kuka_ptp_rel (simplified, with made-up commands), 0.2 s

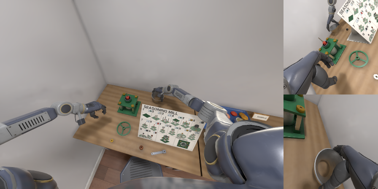R joints 39 54 -87 42 81 -31 -29, 628 -256 80, 0 0 -100, 91 42 0, 96, tips 17 -17 120, 21 114 119, 3 111 123, -13 108 121, -27 103 103. L joints 67 85 -119 99 102 -28 -34, 444 219 220, 0 0 -100, -59 81 1, 34, tips 15 -22 124, 24 -71 126, 7 -71 125, -10 -40 66, -21 -39 60. Torso joints 822. Base. Camera 110 -12 816, 61 -10 -79, -17 -99 0

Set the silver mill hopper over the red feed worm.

R: PTP_REL {A1 2.73, A2 3.33, A3 -2.50, A4 8.10, A5 -4.42, A6 -2.96, A7 8.68}
R: SET_thumb({thumb_x -2.3, thumb_y -0.6, thumb_z 0.1})
L: PTP_REL {A1 -0.04, A2 -0.11, A3 -0.03, A4 -0.12, A5 0.00, A6 0.01, A7 -0.09}
